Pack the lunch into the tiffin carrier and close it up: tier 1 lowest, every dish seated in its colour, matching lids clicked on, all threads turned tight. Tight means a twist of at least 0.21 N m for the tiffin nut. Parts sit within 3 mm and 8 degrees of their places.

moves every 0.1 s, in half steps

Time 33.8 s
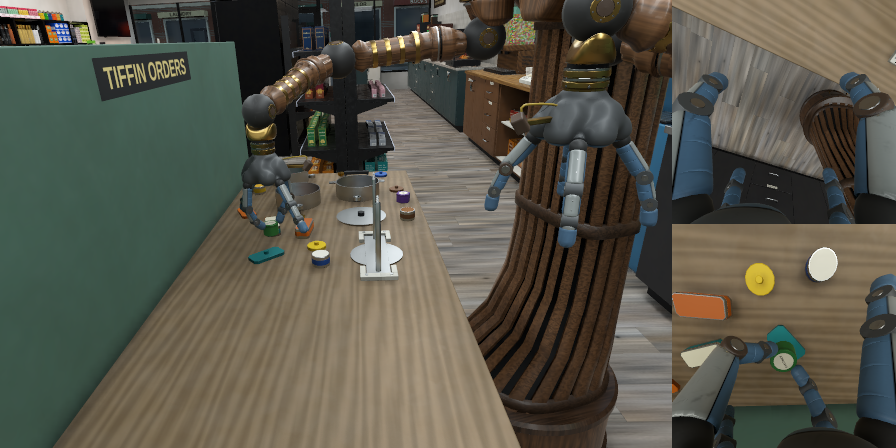C522 R451608532500600498426499433036t500474679i640500663m500529679r365500666e500514622 L586565416500600500408500540196t500610679i610500679m500390679r390500679e686523405

R497492629502514499500e506492608
R498494631502516499500e510494604
R497492629499516498500e515490601
R498496631499516498500e522494600
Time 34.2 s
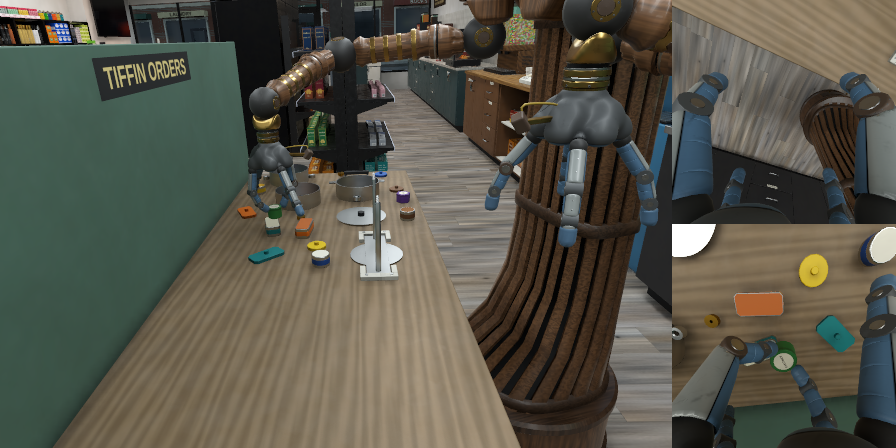C522 R450607560500600498419499442036t500474679i640500663m500529679r365500666e503511648 L587565416500600500408500540196t500610679i610500679m500390679r390500679e686523406

R496494632501516497500e526492595
R498494631502514499500e531494592
R497492629502514499500e533492587
R497492629500516500500e537490582
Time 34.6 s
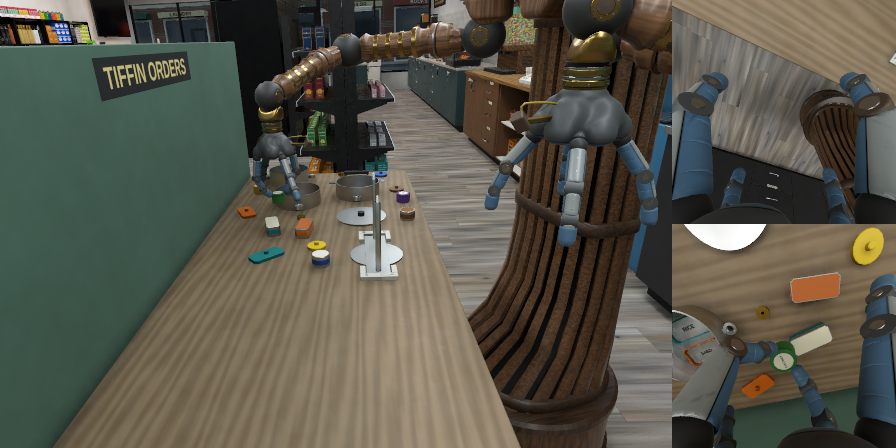C522 R449606584500600498413499450036t500474679i640500663m500529679r365500666e510508670 L586565416500600500408500540196t500610679i610500679m500390679r390500679e686523406

R497494629499516498500e540496578
R497490629499516498500e541492573
R499500630502516499500e543496568
R496496627502516499500e546494564
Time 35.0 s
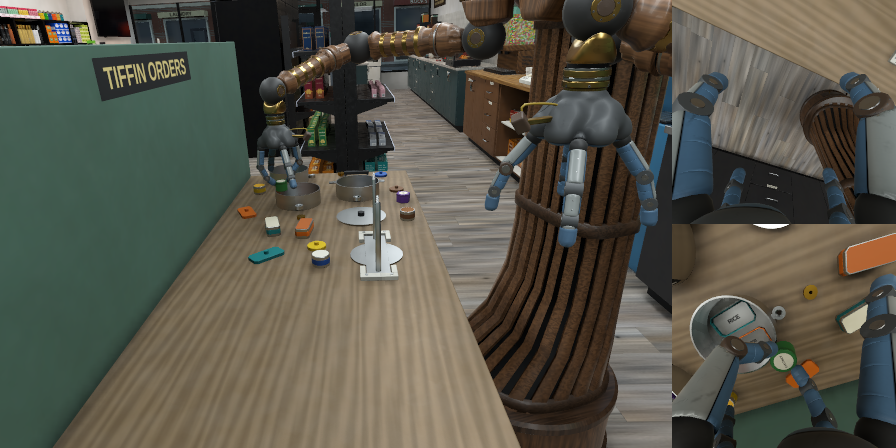C522 R448605616500600498407499463036t500474679i640500663m500529679r365500666e520507688 L587565416500600500408500540196t500610679i610500679m500390679r390500679e686523406

R497498629500514500500e546498560
R497500629500514500500e545502555
R497498629502516499500e544500549
R498500628502516499500e541502542
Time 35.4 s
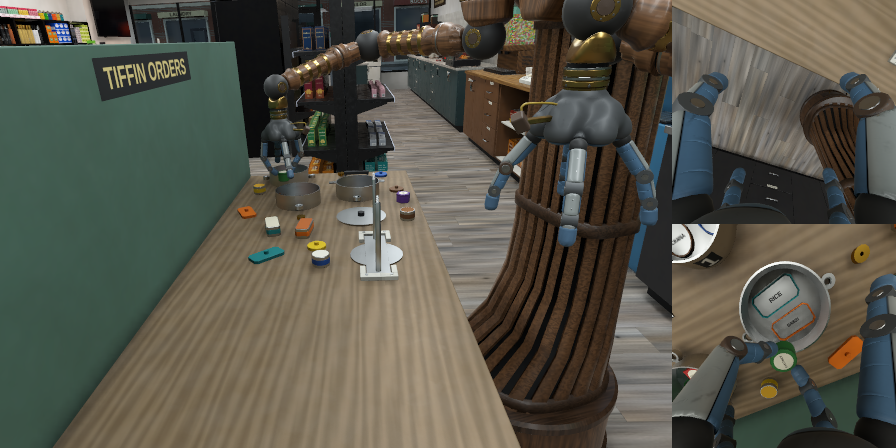C522 R447605645501600498404500474036t500474679i640500663m500529679r365500666e531506701 L587565416500600500408500540196t500610679i610500679m500390679r390500679e686523405

R496498627500516500500e539500538
R497498629501516502500e537502535
R498500628503516501500e534506529
R497496626502516499500e531504524
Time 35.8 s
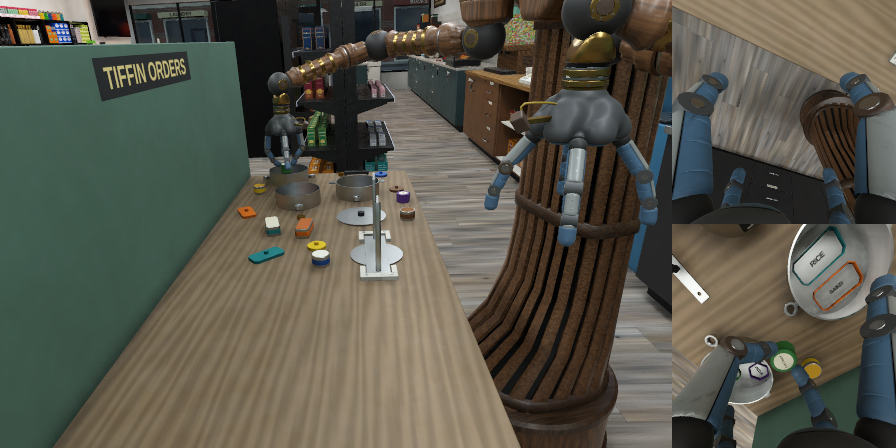C522 R446605673500600498401500485036t500474679i640500663m500529679r365500666e540507710 L586565416500600500408500540196t500610679i610500679m500390679r390500679e686523405

R497500626500514500500e524510519
R497500626501514502500e520510516
R497498617503514501500e514504509
R499502605503514501500e507510505
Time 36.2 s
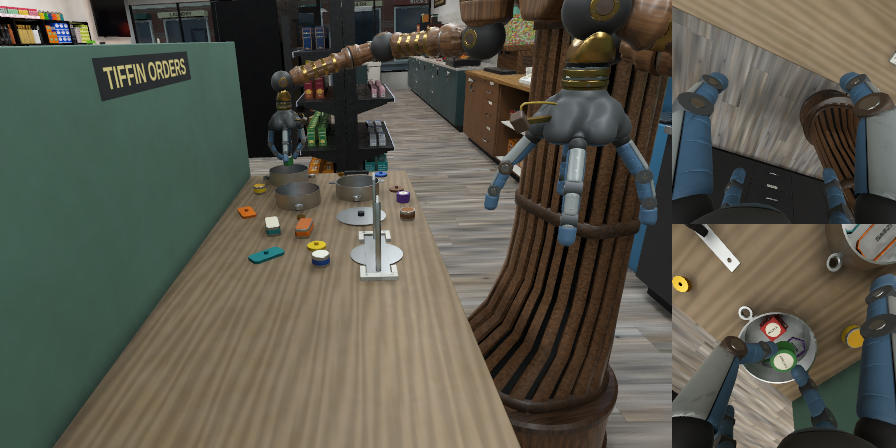C522 R445605700500600497400500496036t500474679i640500663m500529679r365500666e546509714 L586565417500600500408500540196t500610679i610500679m500390679r390500679e686523405

R498500581503510501500e497508499
R501500556502508499500e498506496
R499494528
hold
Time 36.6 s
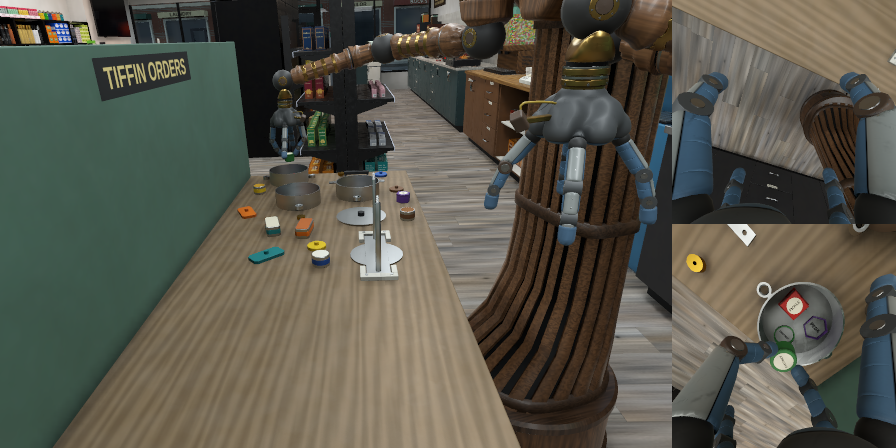C522 R445605714501600497400501503036t500474679i640500663m500529679r365500666e546510714 L586565417500600500408500540196t500610679i610500679m500390679r390500679e686523405

R502500499501500502500
hold
hold
hold
hold
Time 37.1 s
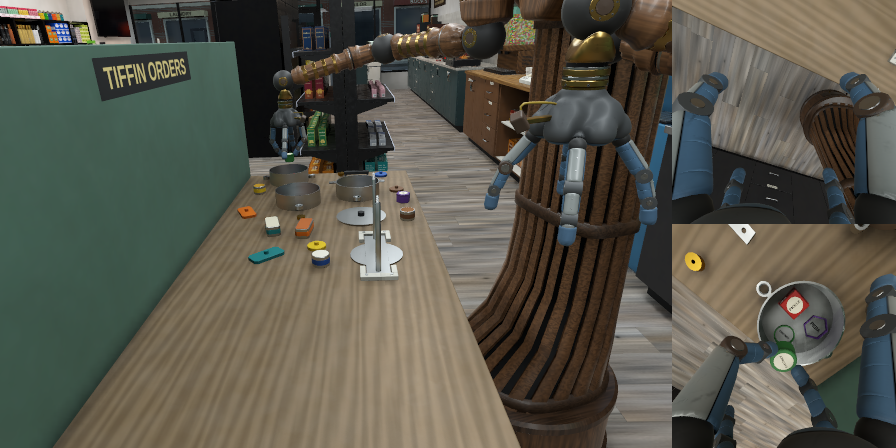C522 R445606714500600498400500503036t500474679i640500663m500529679r365500666e546510714 L586565417500600500408500540196t500610679i610500679m500390679r390500679e686523405

R504496498
R503496496
hold
R501498497
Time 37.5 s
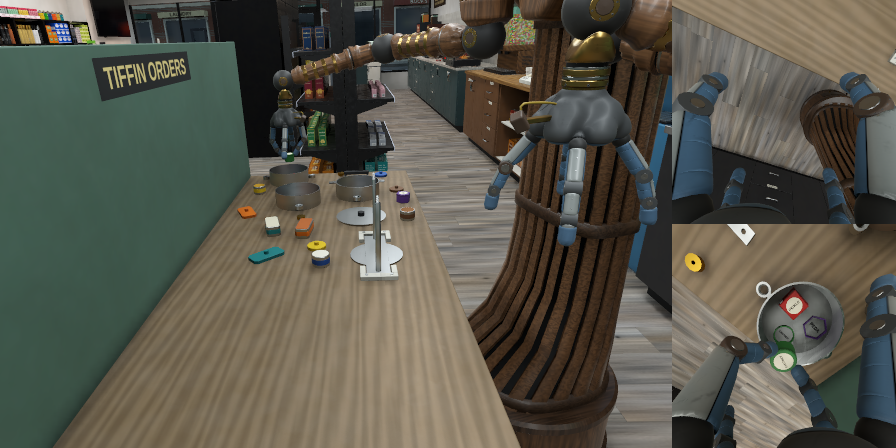C522 R445605713500600498400500503036t500474679i640500663m500529679r365500666e546510714 L586565417500600500408500540196t500610679i610500679m500390679r390500679e686523405

hold
hold
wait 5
R504518498
R504538498
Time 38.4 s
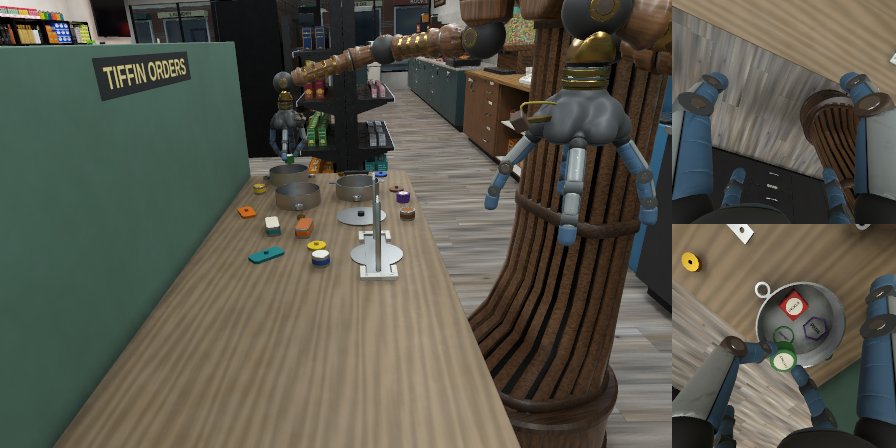C522 R445609713500600498400500503036t500474679i640500663m500529679r365500666e546511714 L587565417500600500408500540196t500610679i610500679m500390679r390500679e686523405

R503554496500502500500
R503556496e492530489
R503548496e490524490
R502532499e495518491
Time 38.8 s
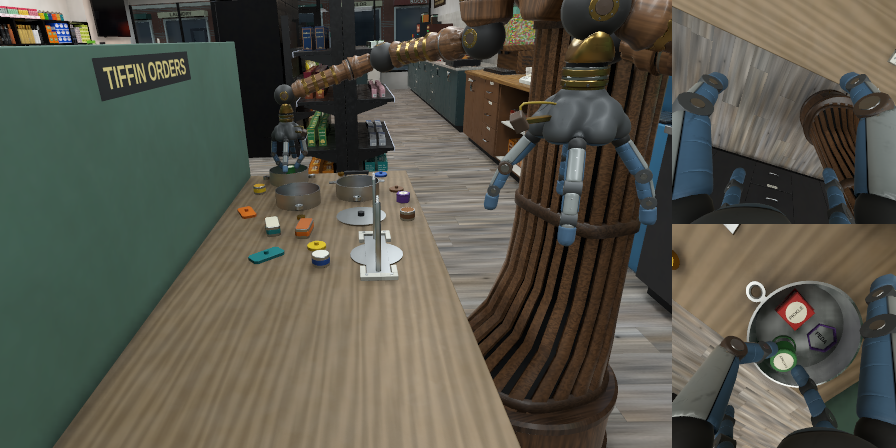C522 R445620712500600498400500503036t500474679i640500663m500529679r365500666e544517712 L586565417500600500408500540196t500610679i610500679m500390679r390500679e686523405

R503524501501500502500
R503514501
R502506499
R502500499
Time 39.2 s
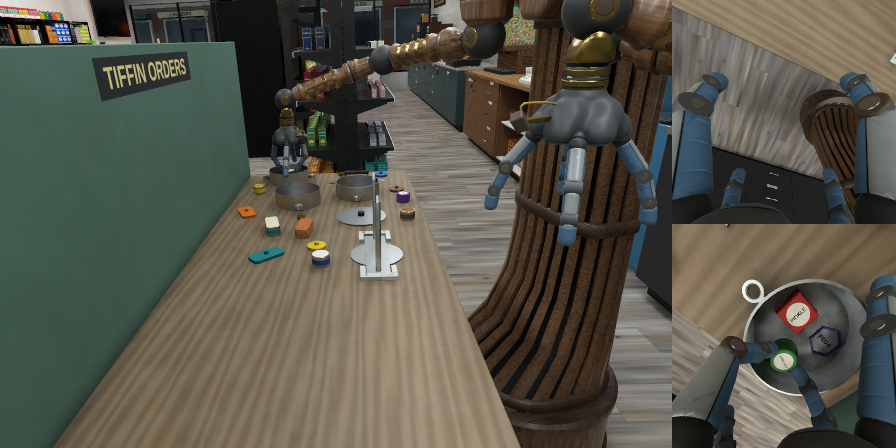C522 R445623712500600498400500503036t500474679i640500663m500529679r365500666e544520711 L586565417500600500408500540196t500610679i610500679m500390679r390500679e686523405

hold
hold
Rt500502500m500497499
Rt500501500m500499500
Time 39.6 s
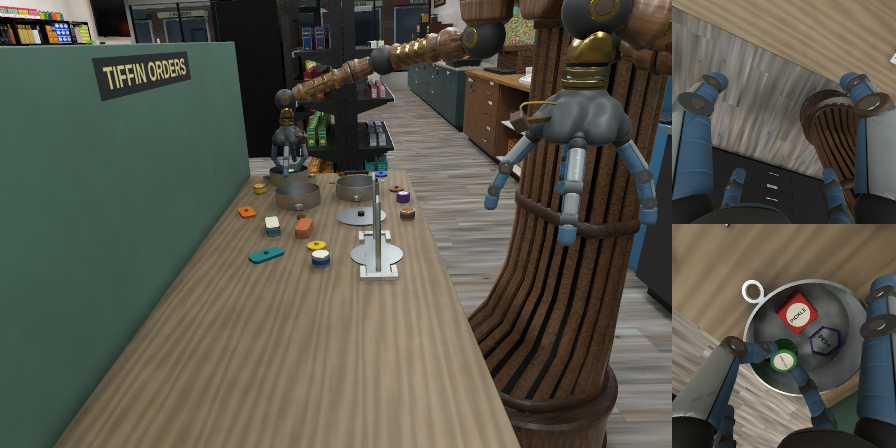C522 R445623712499600498400500503036t500474680i640500663m500529679r365500666e544520711 L586565417500600500408500540196t500610679i610500679m500390679r390500679e686523405

Rt500499500m500501500
Rt500498500m500502500
Rt500497499m500503499
Rm500503500
Rt500497500i502500499m500501500r497500498
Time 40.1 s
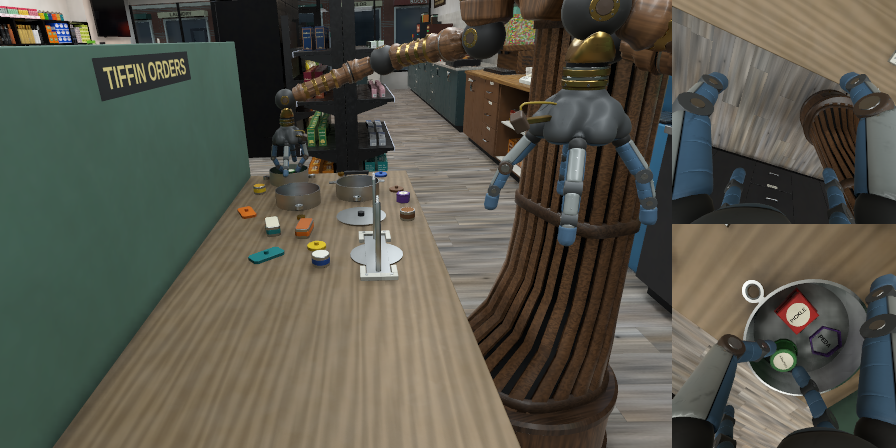C522 R445623712499600498400500503041t500471679i640500663m500532679r365500666e544520711 L586565417500600500408500540196t500610679i610500679m500390679r390500679e686523405

Rt500498500i504500497m500499500r493500495
Ri505500496r491500493
Ri505500496r493500494
Rr495500496
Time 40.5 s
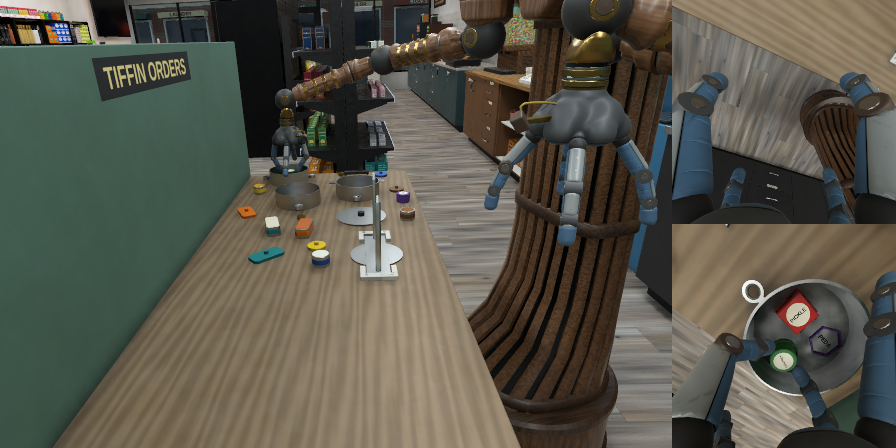C522 R445623712499600498400500503043t500469679i644500660m500531679r357500660e544520711 L586565417500600500408500540196t500610679i610500679m500390679r390500679e686523405

Ri502500498
hold
R502490499
R502476499
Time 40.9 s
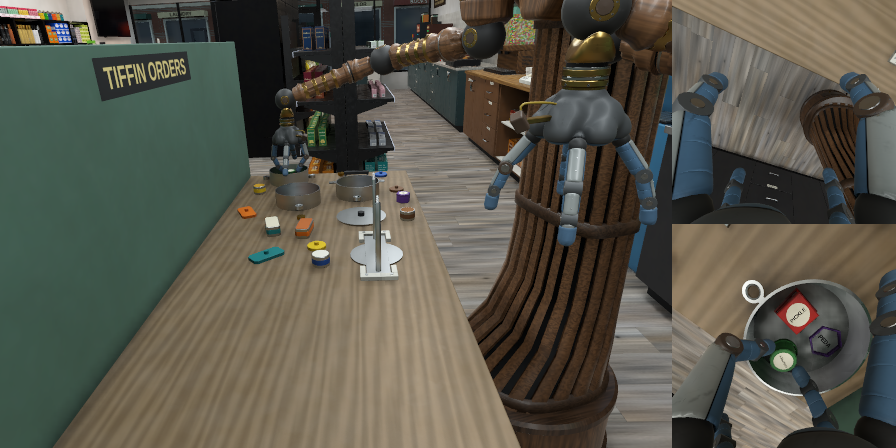C522 R445623712499600498400500503043t500469679i646500658m500531679r354500658e544520711 L586565417500600500408500540196t500610679i610500679m500390679r390500679e686523405

R502458499r500500499
R503444501
R503442501r499500499e498468505
R502452499r497500497e496468502
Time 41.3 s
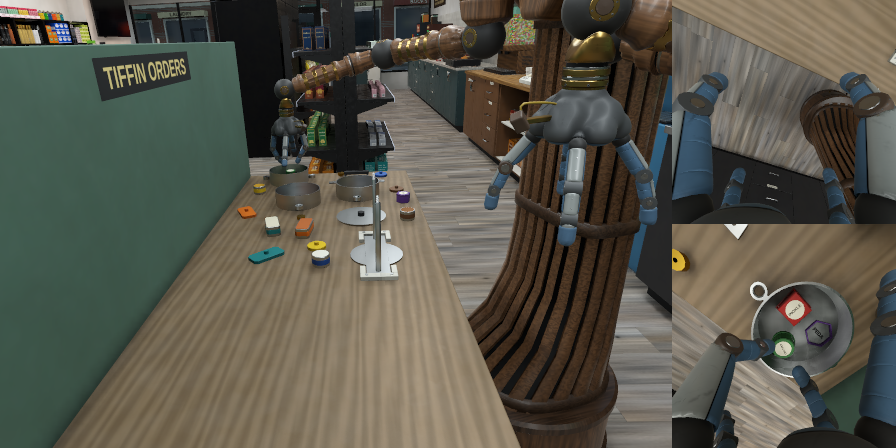C522 R445612712499600498400499503043t500469679i646500658m500531679r358500661e546514713 L586565417500600500408500540196t500610679i610500679m500390679r390500679e686523405

R502466499r497500497
R502484499r495500496
Rr497500497
hold
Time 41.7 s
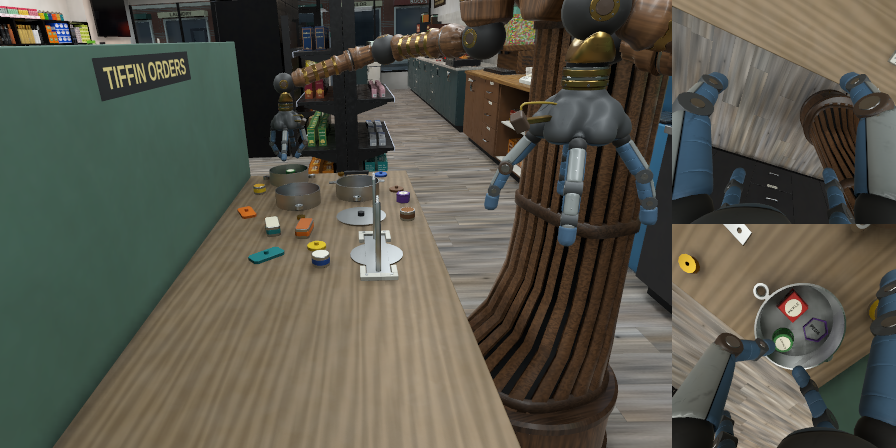C522 R445608712499600498400500503043t500469679i646500658m500531679r357500661e546511714 L586565417500600500408500540196t500610679i610500679m500390679r390500679e686523405

Rr496500496
Rr497500497 B500497498
Rr497500497 B498489493
B496477487
